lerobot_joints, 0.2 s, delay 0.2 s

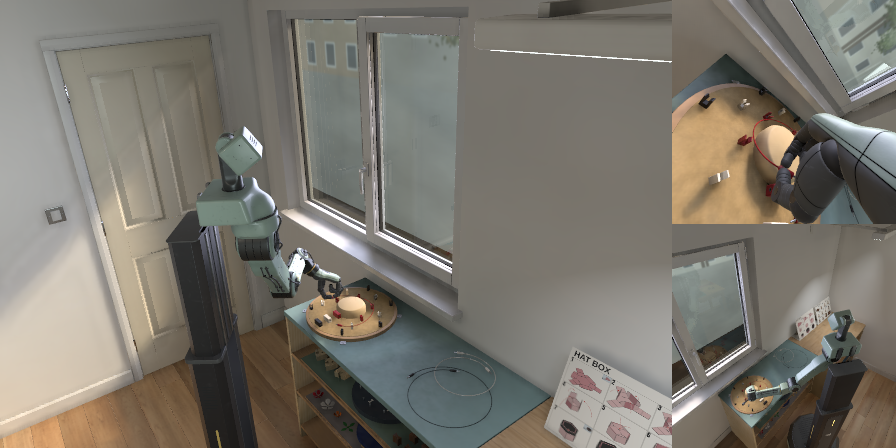R joints -88 34 51 -43 -87 70, 247 596 86, 12 -24 -96, 96 28 5, 0, tips 23 44 128, 25 65 131, 8 54 76, -13 52 68. Torso joints 767. Base. Camera 434 -1442 1381, -7 91 -41, 100 5 -6
{"j1.pos": -87.5, "j2.pos": 34.5, "j3.pos": 51.4, "j4.pos": -42.5, "j5.pos": -86.6, "j6.pos": 69.5, "grip.pos": 0, "thumb_x.pos": 23.1, "thumb_y.pos": 43.8, "thumb_z.pos": 128.5, "index_x.pos": 24.8, "index_y.pos": 64.9, "index_z.pos": 130.9, "middle_x.pos": 8.2, "middle_y.pos": 53.7, "middle_z.pos": 75.8, "ring_x.pos": -13.3, "ring_y.pos": 52.2, "ring_z.pos": 67.5, "t1.pos": 766.7, "forward.pos": 0.0, "left.pos": 0.0, "turn_left.pos": 0.0}

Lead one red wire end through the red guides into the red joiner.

{"j1.pos": -87.5, "j2.pos": 34.9, "j3.pos": 49.8, "j4.pos": -42.4, "j5.pos": -85.4, "j6.pos": 70.5, "grip.pos": 0, "thumb_x.pos": 24.5, "thumb_y.pos": 57.8, "thumb_z.pos": 121.5, "index_x.pos": 28.8, "index_y.pos": 47.9, "index_z.pos": 118.9, "middle_x.pos": 8.1, "middle_y.pos": 53.8, "middle_z.pos": 76.1, "ring_x.pos": -13.3, "ring_y.pos": 52.2, "ring_z.pos": 67.5, "t1.pos": 766.6, "forward.pos": 0.0, "left.pos": 0.0, "turn_left.pos": 0.0}
